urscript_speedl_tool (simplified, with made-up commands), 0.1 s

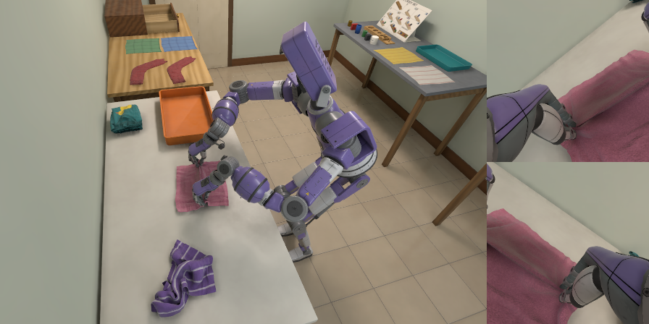R -163 995 959, 0 100 0, -98 0 -20, 1, tips 15 36 125, 21 51 126, 4 53 126, -13 47 122. L -121 995 755, 0 100 0, 98 0 20, 0, tips 15 -38 125, 22 -52 126, 4 -50 125, -13 -47 121. Base. Camera 1034, 4 71 70, 100 -5 0

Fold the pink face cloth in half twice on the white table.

right: speedl(in_tool([-0.005, -0.002, -0.103, 0.00, 0.00, 0.00]), a=5)
right: rq_move(255)
right: set_thumb([0.000, 0.000, 0.000])
right: set_index([0.000, 0.000, 0.000])
right: set_middle([0.000, 0.000, 0.000])
right: set_ring([0.000, 0.000, 0.000])
left: speedl(in_tool([-0.002, 0.006, -0.101, -0.02, -0.04, 0.00]), a=5)
left: rq_move(255)
left: set_thumb([0.000, 0.000, 0.000])
left: set_index([0.000, 0.000, 0.000])
left: set_middle([0.000, 0.000, 0.000])
left: set_ring([0.000, 0.000, 0.000])
set_base([0.000, 0.000, 0.00])
